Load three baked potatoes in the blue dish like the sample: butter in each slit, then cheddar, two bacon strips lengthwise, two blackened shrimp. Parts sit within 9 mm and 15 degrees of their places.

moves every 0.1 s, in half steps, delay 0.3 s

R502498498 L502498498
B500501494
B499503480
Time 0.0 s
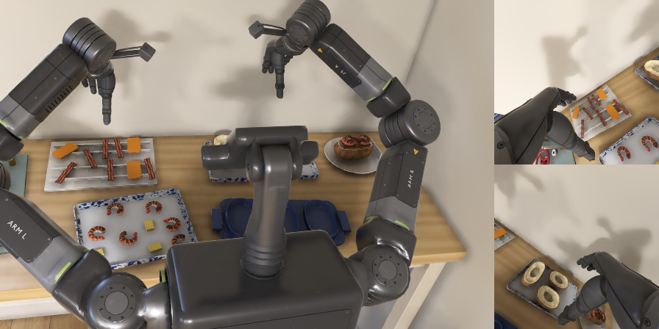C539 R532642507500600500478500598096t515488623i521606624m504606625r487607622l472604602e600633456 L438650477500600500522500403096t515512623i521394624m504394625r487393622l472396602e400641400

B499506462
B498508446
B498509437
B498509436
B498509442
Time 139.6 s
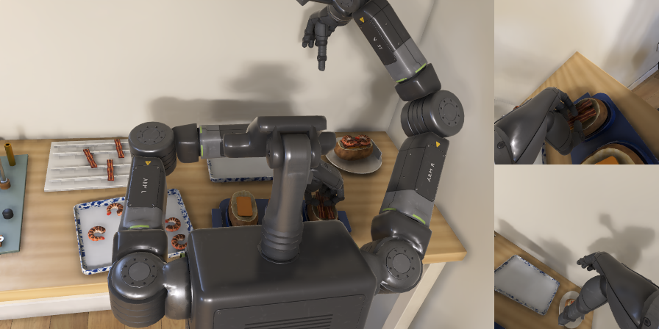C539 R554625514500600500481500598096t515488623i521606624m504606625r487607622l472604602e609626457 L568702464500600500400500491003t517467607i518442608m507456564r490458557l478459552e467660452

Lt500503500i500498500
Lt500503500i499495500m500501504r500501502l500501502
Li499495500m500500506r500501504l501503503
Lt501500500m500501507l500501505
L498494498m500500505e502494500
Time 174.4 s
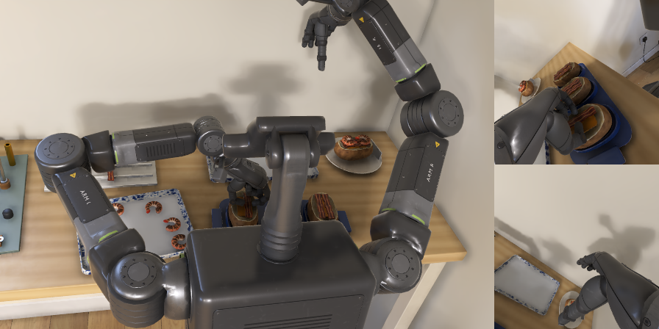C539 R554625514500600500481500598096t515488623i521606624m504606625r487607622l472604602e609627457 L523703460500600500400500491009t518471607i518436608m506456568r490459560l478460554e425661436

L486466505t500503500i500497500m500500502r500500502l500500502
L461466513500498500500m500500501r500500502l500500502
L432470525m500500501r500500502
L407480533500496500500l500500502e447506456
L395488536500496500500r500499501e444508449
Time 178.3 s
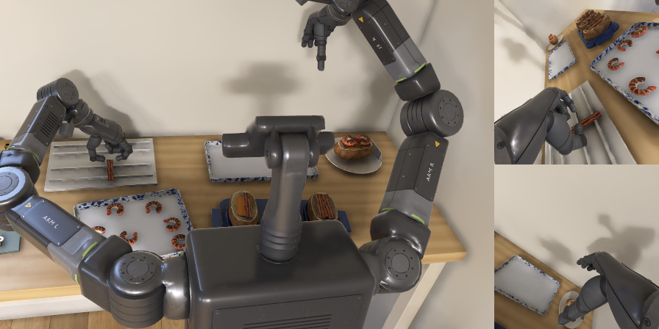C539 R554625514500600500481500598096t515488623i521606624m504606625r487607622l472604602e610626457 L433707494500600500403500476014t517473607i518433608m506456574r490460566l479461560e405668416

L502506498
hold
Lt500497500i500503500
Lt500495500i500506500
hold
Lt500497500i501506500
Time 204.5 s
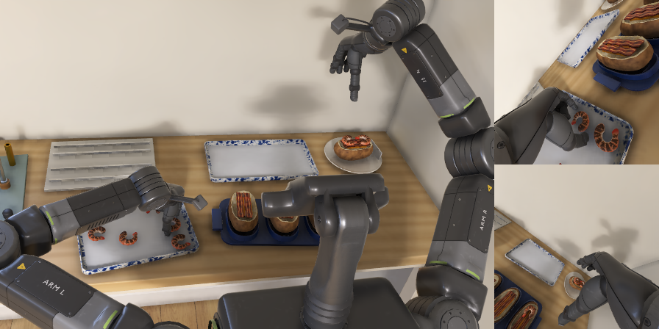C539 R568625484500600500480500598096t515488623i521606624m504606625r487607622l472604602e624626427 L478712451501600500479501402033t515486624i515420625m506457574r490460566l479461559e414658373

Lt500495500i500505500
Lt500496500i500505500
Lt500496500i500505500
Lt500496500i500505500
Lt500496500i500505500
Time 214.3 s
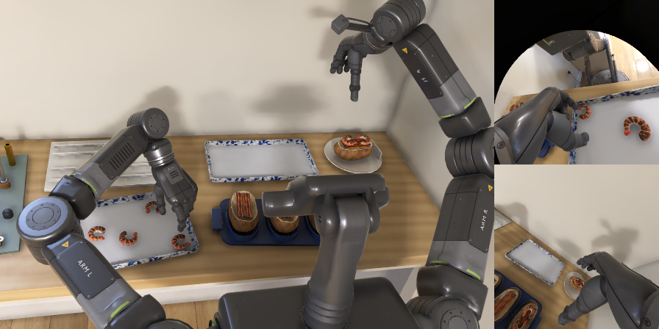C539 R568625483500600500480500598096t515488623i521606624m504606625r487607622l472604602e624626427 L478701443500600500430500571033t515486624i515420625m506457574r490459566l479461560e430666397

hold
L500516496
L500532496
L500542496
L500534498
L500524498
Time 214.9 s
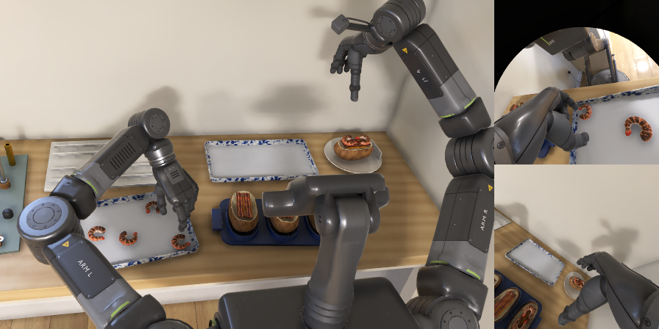C539 R568625483500600500480500598096t515488623i521606624m504606625r487607622l472604602e624626427 L479703443500600500430500571033t515486624i515420625m506457574r490459566l479461560e430668397

L500514498
L498506504
L497502512
L495500516
L495498518e513492513
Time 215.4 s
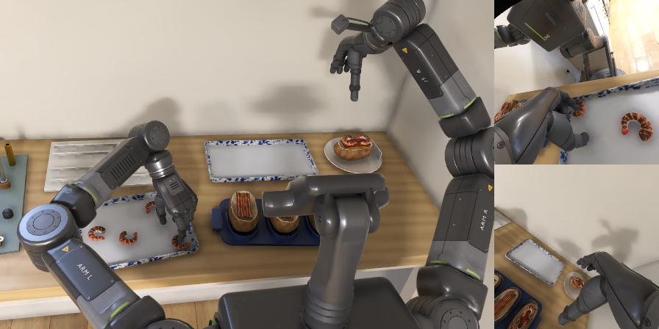C539 R568625483500600500480500598096t515488623i521606624m504606625r487607622l472604602e624626427 L479710443500600500430500571033t515486624i515420625m506457574r490459566l479461560e430671396

L493498517
L495494516500500500500
L497484510
L500472502
L511468485
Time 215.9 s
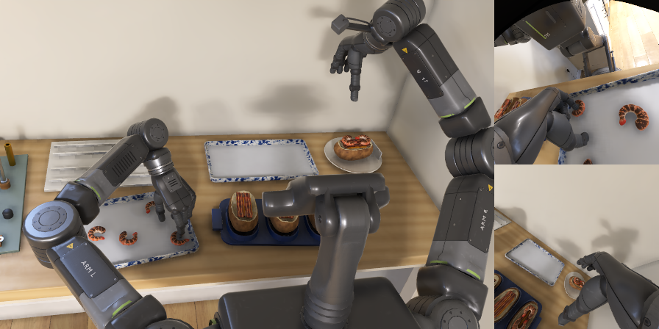C539 R568625484500600500480500598096t515488623i521606624m504606625r487607622l472604602e624626427 L477710447500600500430500571033t515486624i515420625m506457574r490459566l479461560e432670398

L524472470
L533476461
L531478462
L522484474
hold
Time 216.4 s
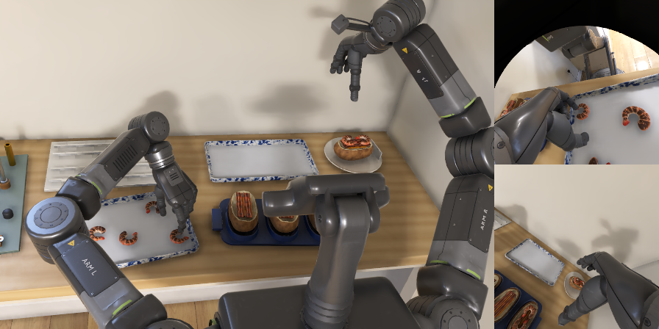C539 R568625483500600500480500598096t515488623i521606624m504606625r487607622l472604602e624626427 L480705445500600500430500571033t515486624i515420625m506457574r490459566l479461560e431668398

L502496496
hold
hold
L500520498500496500500e496506496
L500542498500490500500e493516493
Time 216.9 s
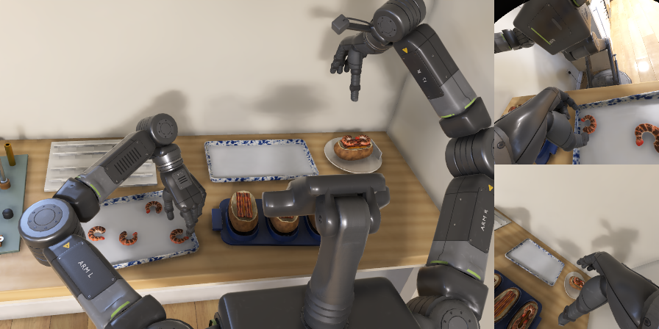C539 R568625484500600500480500598096t515488623i521606624m504606625r487607622l472604602e624626427 L483703441500600500430500571033t515486624i515420625m506457574r490459566l479461560e431668397

L500550498e493520493
L500540498
L502520498
hold
hold
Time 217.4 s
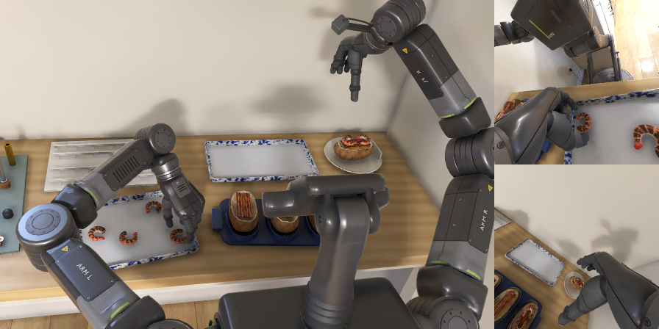C539 R568625484500600500480500598096t515488623i521606624m504606625r487607622l472604602e624627427 L483711441500600500427500568033t515486624i515420625m506457574r490459566l479461560e429671396

L500498498t500496500i500503500
Lt500494500i500505500
hold
Lt500496500i500505500
Lt500496500i500505500
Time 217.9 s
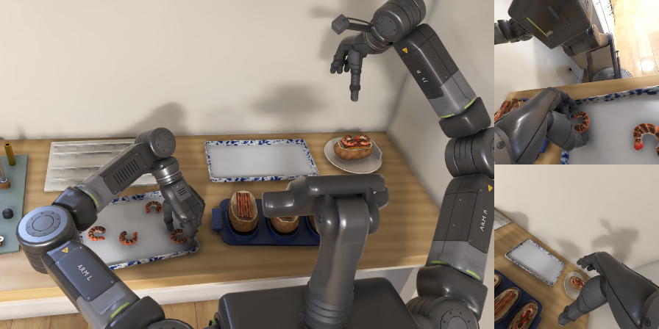C539 R568625483500600500480500598096t515488623i521606624m504606625r487607622l472604602e624626427 L483712441500600500427500568030t515484624i515422625m506457574r490459566l479461560e429671396

Li500505500
Lt500501500i500501500
Lt500496499i500505499m500500499r500500499l500499499
L500496498t501492498i501508498m500500497r500500497l501500497
L500486498l501500497
L500472498t500492499i500508499m500500497r500500497l501500497
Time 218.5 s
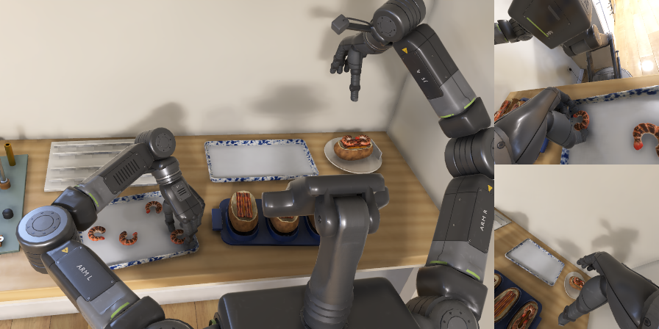C539 R568625483500600500480500598096t515488623i521606624m504606625r487607622l472604602e624627427 L483712441500600500427500568023t515480624i515427626m506457574r490459566l479461560e429671396

L500454498t500492499i500508499m500500497r500500497l501500497
L500442498m500500497
L502454498m500500497r500500497l500500498
hold
Lm500500497r500499497l500499498
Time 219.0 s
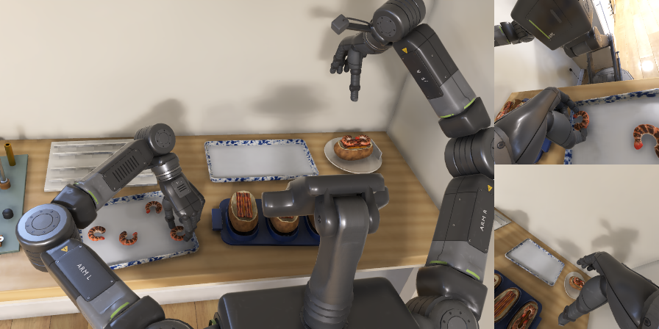C539 R568625483500600500480500598096t515488623i521606624m504606625r487607622l472604602e624626427 L483707441500600500427500568020t515478624i515429625m506456569r490460561l479461555e429668396

hold
Lm500500497r500499498
L504490498500494500500m500499498r500499499l500499499
L510476501500484500500
L524462504500474500500e498480496
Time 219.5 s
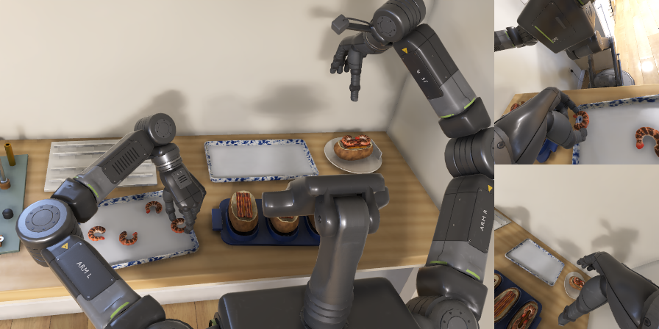C539 R568625484500600500480500598096t515488623i521606624m504606625r487607622l472604602e624627427 L483702441500600500427500568020t515478624i515429625m506456565r490459557l479460552e430668397

L542458507500466500500r499499499l500499499e504476502
L561460511500462500500e509476507
L575464514500460498500
L583468517500460498500
L585474517502460500500
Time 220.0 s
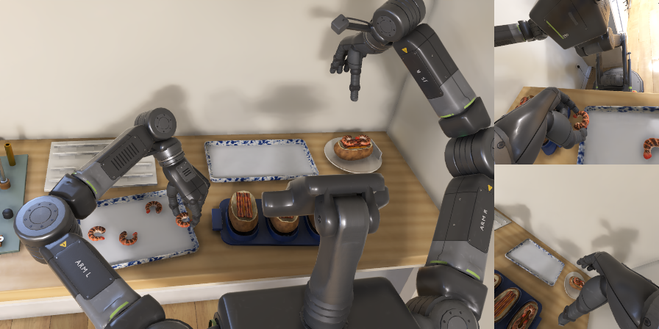C539 R568625483500600500480500598096t515488623i521606624m504606625r487607622l472604602e624626427 L487697442500600500418500557021t515478624i515429625m506455563r490458557l478459551e430664396

L587478519502458500500
L585482519502458500500e526478520
L585486517500458498500e528476520
L587490517500460498500e530476520
L587494517500460498500e538478525
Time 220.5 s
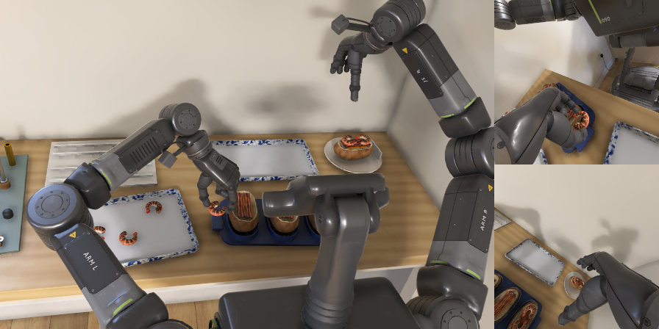C539 R568625484500600500480500598096t515488623i521606624m504606625r487607622l472604602e624626427 L506691447500600500404500527021t515478624i515429625m506455563r490458556l478458551e435661401

L587498519502460500500e538478523
L587502519502458500500e542476523
L587510517502458500500e546474524
L579516514500458498500e546474522
L567524511500460498500
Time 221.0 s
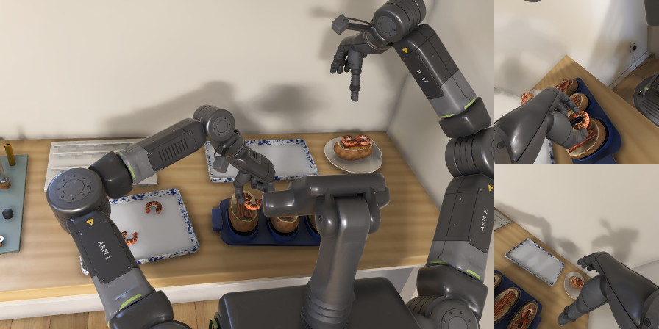C539 R568625484500600500480500598096t515488623i521606624m504606625r487607622l472604602e624626427 L526689451500600500400500495021t515478624i515429625m506455563r490458556l478458551e443655406

L547528510502462498500
L530530504502466500500
L514522501502474500500
L504514498500484500500
L500506498500492500500
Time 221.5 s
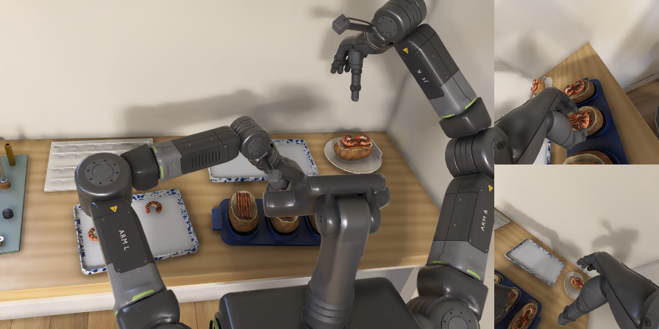C539 R568625484500600500480500598096t515488623i521606624m504606625r487607622l472604602e624626427 L544694455500600500408500460021t515478624i515429625m506455563r490458556l478458551e453648410

L498500498
hold
hold
hold
hold
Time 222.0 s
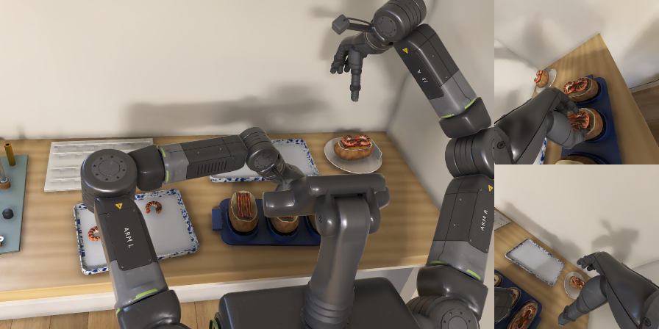C539 R568625484500600500480500598096t515488623i521606624m504606625r487607622l472604602e624626427 L545697456500600500413500451021t515478624i515429625m506455563r490458556l478458551e454647410

L496496498
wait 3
Lt499495499i501506499
Lt500498500i501502500
Lt500501500i500499500
Lt501501500i500499500
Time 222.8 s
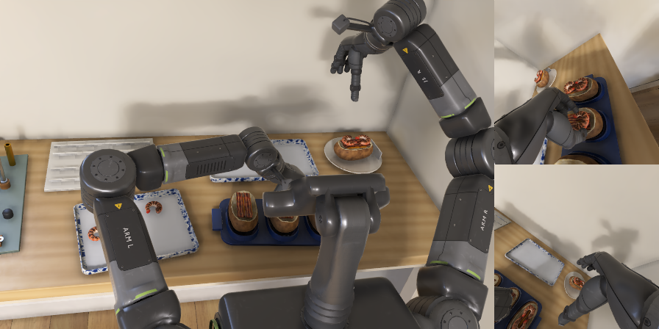C539 R568625484500600500480500598096t515488623i521606624m504606625r487607622l472604602e624626427 L545697456500600500413500451021t515478624i515429625m506455563r490458556l478458551e453647410

Lt501502500i500498500
Lt500502500i500498500
Lt500504500i500496500m500500501
Lt500503500i500496500m500501505r500502503l500501501
Lm500502507r500502506l501502505
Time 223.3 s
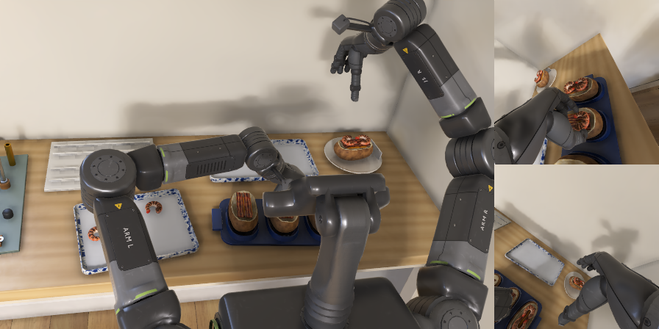C539 R568625484500600500480500598096t515488623i521606624m504606625r487607622l472604602e624626427 L545697456500600500413500451025t515481624i515426626m506455563r490458556l478458551e453647410

Lm500501507l500501504
L498496498m500500506l501501506
L496484498r500500502
L492470497t500503501i500498500r500500502l501501504
L468462499500506500500r500500502l500500502
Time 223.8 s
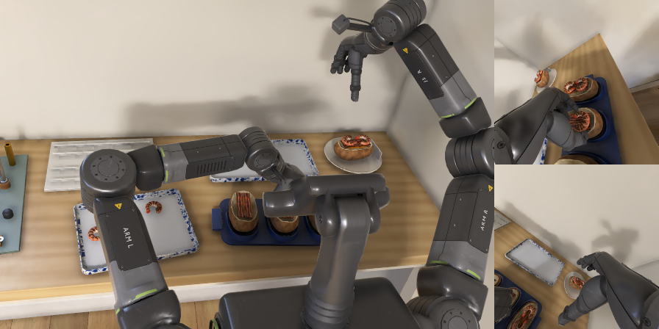C539 R568625484500600500480500598096t515488623i521606624m504606625r487607622l472604602e624626427 L545697456500600500413500451029t515483624i515423626m506457572r490460562l478460556e453647410

L438468503500512500500t500502500r500500502e458506479
L401478508500518500500r500500502e440520471
L383488509500520500500e431530464
L373494510500522500500m500500501e431540462
L373502510500524500500e439538463
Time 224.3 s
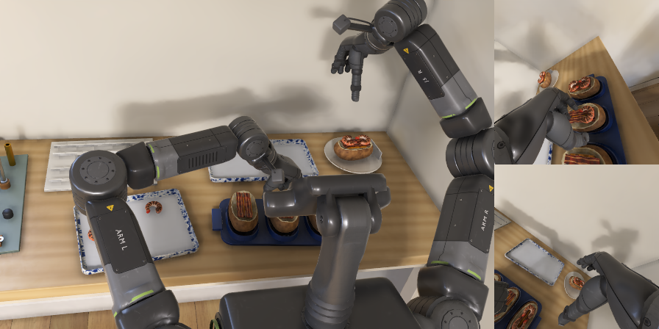C539 R568625484500600500480500598096t515488623i521606624m504606625r487607622l472604602e624626427 L535691457500600501410500457032t515486625i515421626m506457574r490460565l478461560e447648407

L373504510500524500500e447534464
L375508510500524500500e457528466
L375512510500524500500
L375514510500524500500
L377520508500524502500
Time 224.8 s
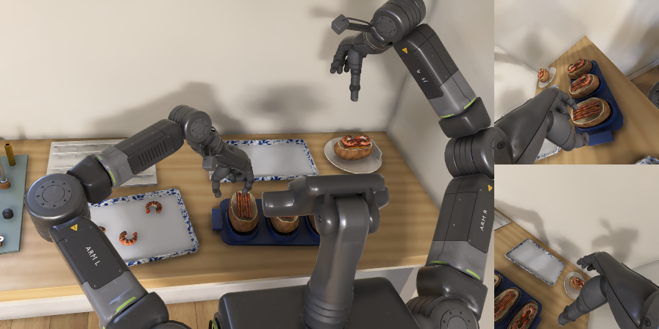C539 R568625483500600500480500598096t515488623i521606624m504606625r487607622l472604602e624626427 L506691459500600501403501474033t515486624i515421626m506457575r490460566l478461560e432656398

L379522510500524502500
L385526509500524502500e492516495
L395530508500524500500e498512502
L419532506500522500500
L446530504500520502500
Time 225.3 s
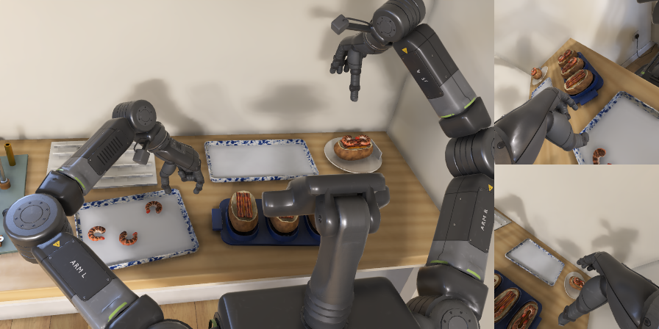C539 R568625484500600500480500598096t515488623i521606624m504606625r487607622l472604602e624626427 L477696462501600501400501493033t515486624i515421626m506457575r490460566l478461560e427662393

L474522500
L490512499500506502500
L500504498
hold
hold
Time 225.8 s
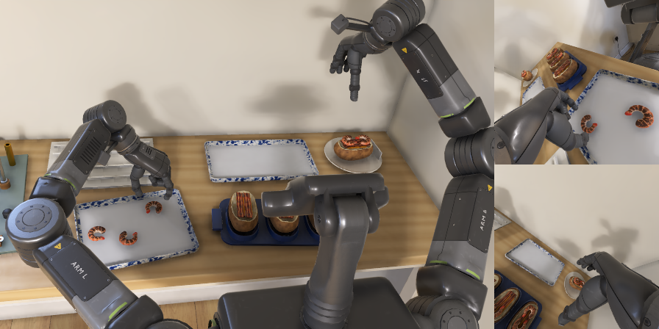C539 R568625484500600500480500598096t515488623i521606624m504606625r487607622l472604602e624626427 L465702463500600500400500506033t515486624i515421626m506457575r490460566l478461560e427664393

hold
hold
hold
L504498498
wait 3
L502520498500498500500
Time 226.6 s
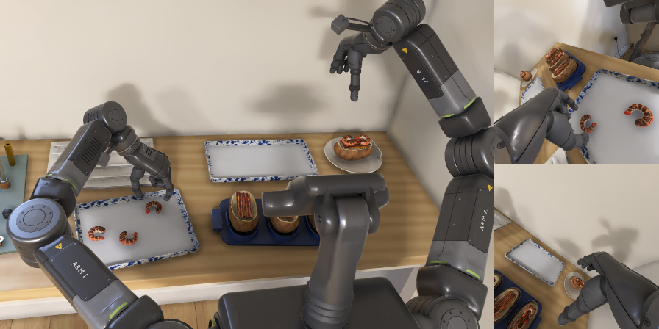C539 R568625483500600500480500598096t515488623i521606624m504606625r487607622l472604602e624626427 L465703463500600500400500506033t515486624i515421626m506457575r490460566l478461560e427665394

L502542498500496500500
L502550498
L500538498
L500520498
hold
hold
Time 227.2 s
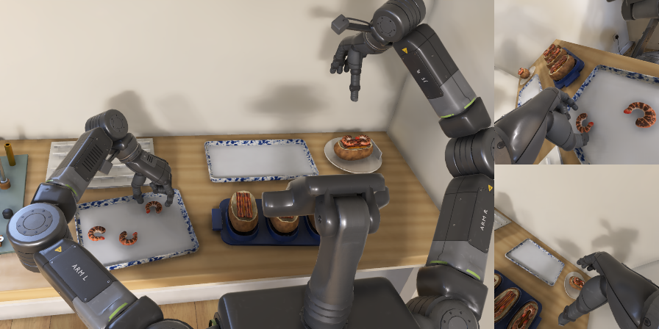C539 R568625483500600500480500598096t515488623i521606624m504606625r487607622l472604602e624626427 L465709463500600500400500504033t515486624i515421626m506457575r490460566l478461560e427668393

Lt500497500i500503500
Lt500495500i500505500
Lt500495500i500505500
Lt500496500i500506500
Lt500496500i500506500
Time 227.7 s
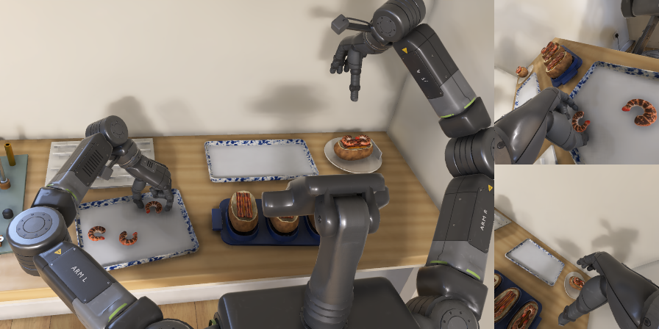C539 R568625483500600500480500598096t515488623i521606624m504606625r487607622l472604602e624626427 L465712463500600500400500504029t515484624i515423626m506457575r490460566l478461560e427669393

Lt500496500i500506500
Lt500498499i500503499
Lt500494499i500507498m500500498r500500498l501500498
L502496498t501491499i501509498m500500497r500500497
L502486498m500500497l501500497
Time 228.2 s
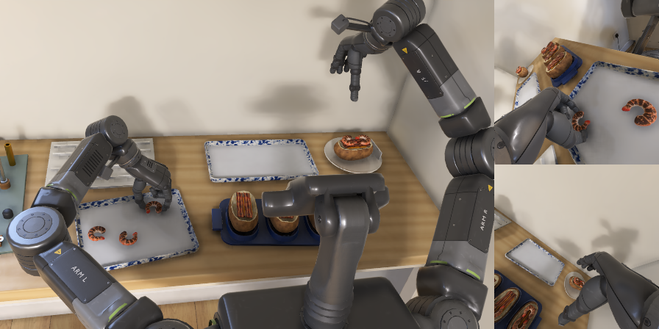C539 R568625483500600500480500598096t515488623i521606624m504606625r487607622l472604602e624626427 L465712463500600500400500504023t515481625i515428626m506457575r490460566l478461560e427669393

L502472498t500490499m500500497r500500497
L500452498t500491498i501508498m500500497r500500497l501500497e504474504
L500442498m500500497
L500454498m500500497r500499497l500500498
Lm500500497l500500498
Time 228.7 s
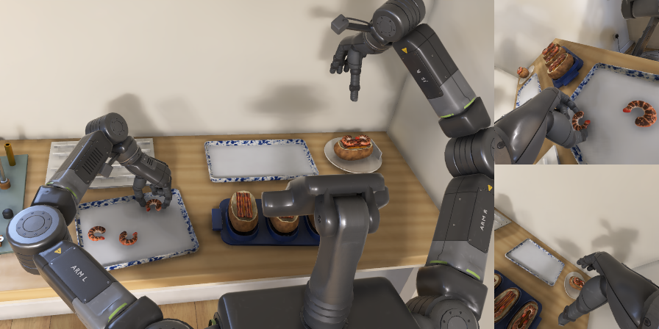C539 R568625484500600500480500598096t515488623i521606624m504606625r487607622l472604602e624626427 L465708463500600500400500504021t515479625i515430625m506457570r490460561l479461556e427667393

hold
Lm500500497r500499498l500499498
hold
L508488499
L520472500500498500500m500499499r500499498l500499499
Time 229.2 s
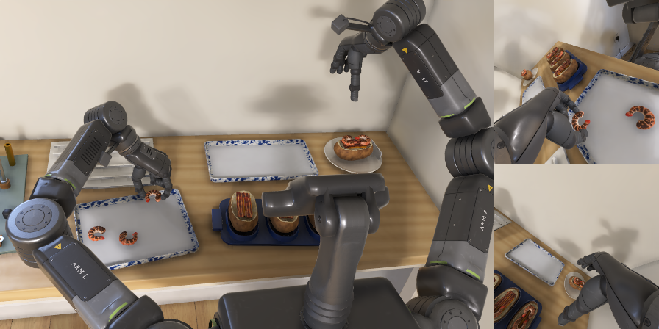C539 R568625483500600500480500598096t515488623i521606624m504606625r487607622l472604602e624626427 L465702463500600500400500504021t515479624i515430625m506457566r490459559l479461553e427664393

L544456500500496500500
L570452502
L596456502500496500500e526476524
L610464503500496500500e534476531
L618470503500494500500e539478535
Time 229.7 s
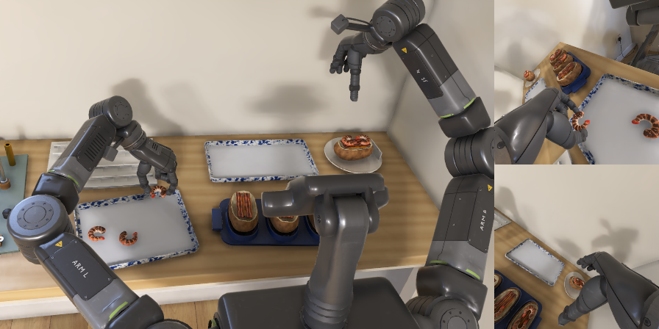C539 R567625483500600500480500598096t515488623i521606624m504606625r487607622l472604602e624626427 L472696463500600500400500503021t515479624i515430625m506456563r490458556l478459551e429662395

L622476504500494500500e545484538
L624480504e551484540
L622484504502496500500
L624490504502496500500
L624492504502494500500
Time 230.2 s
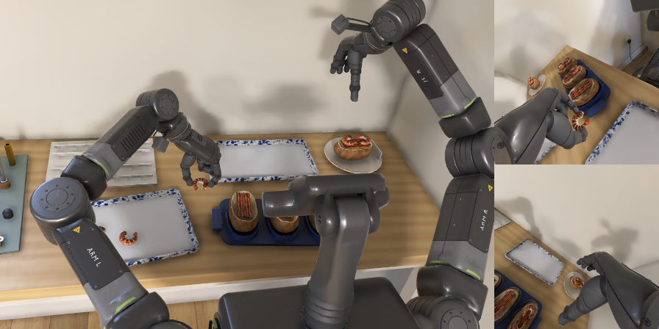C539 R568625484500600500480500598096t515488623i521606624m504606625r487607622l472604602e624626427 L499690465500600500400500499021t515479624i515430625m506456563r490458556l478459551e438657403

L622498504500494498500e569486538
L622506504500494498500
L614514503
L600524502500496500500
L576528502500496500500
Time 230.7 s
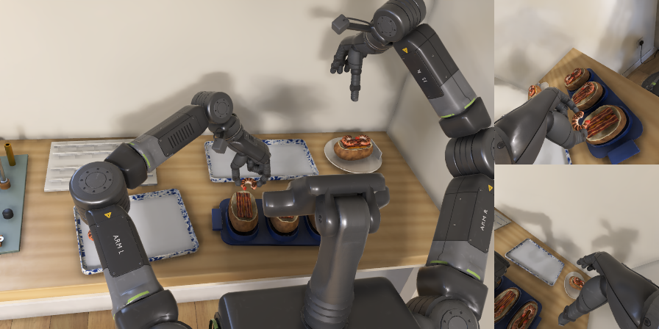C539 R568625484500600500480500598096t515488623i521606624m504606625r487607622l472604602e624626427 L525689466500600500400500495021t515479624i515430625m506456563r490458556l478459551e450655410

L550532500502494500500
L524526498
L508516497
L500506498
L498502498
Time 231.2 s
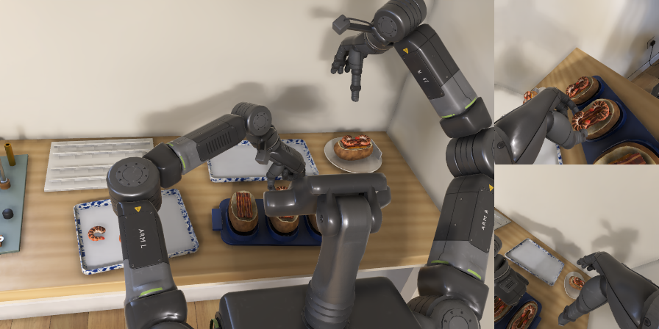C539 R568625484500600500480500598096t515488623i521606624m504606625r487607622l472604602e624626427 L545696467499600500400499491021t515479624i515430625m506456563r490458556l478459551e464656416

hold
hold
hold
hold
hold
L496496498
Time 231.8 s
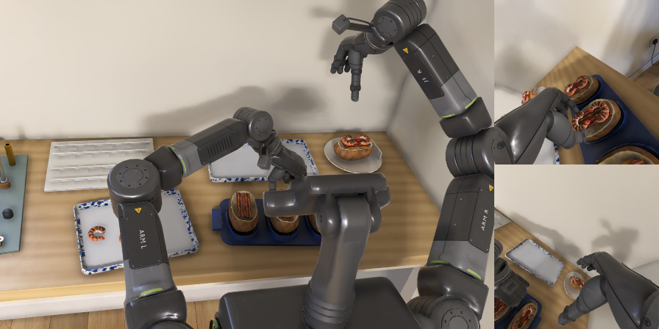C539 R568625484500600500480500598096t515488623i521606624m504606625r487607622l472604602e624626427 L545697467500600500400500491021t515479624i515430625m506456563r490458556l478459551e464657416

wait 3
Lt500493499i500506499m500499499
Lt500498500i500502500m500500499
Lt500501500i500499500m500501500
Lt500501500m500501501
Lt500502500i500498500
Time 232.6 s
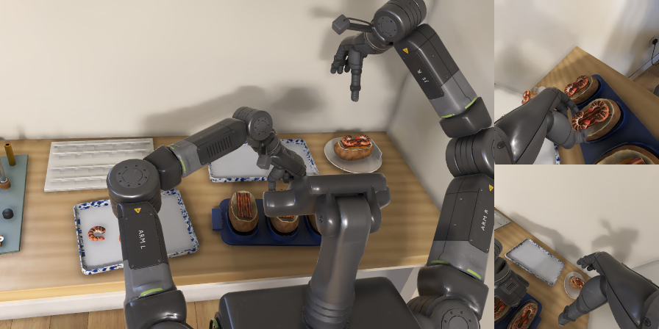C539 R568625484500600500480500598096t515488623i521606624m504606625r487607622l472604602e624626427 L545697467499600500400500491022t515479624i515430625m506455563r490458556l478459551e464657416

Lt500502500i500498500
Lt500503500i500497500
Lt500502500i500497500m500500504r500500503l500500502
Li500497500m500500506r500501503l500501503
Lm500501507r500502507l501502506
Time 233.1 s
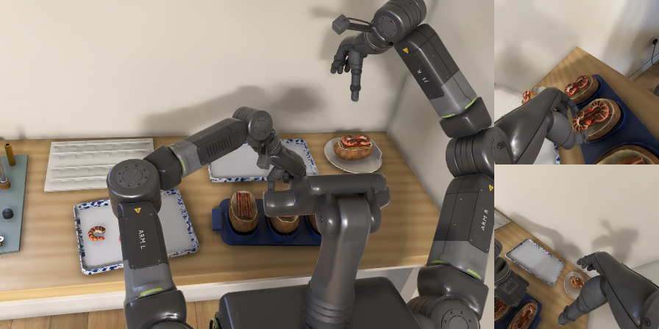C539 R568625484500600500480500598096t515488623i521606624m504606625r487607622l472604602e624626427 L545697467500600500400500491025t515482624i515427625m506456564r490458556l478459551e464657416

L498496498m500500506r500500504
L496484498i500499500m500500504r500500504l500500503e500488498
L492470495t500502500i500497500l500500502e496482496
L475460490500502500500m500500501r500500502e483480491
L449460480500504500500t500502500m500500501r500500502e463486485
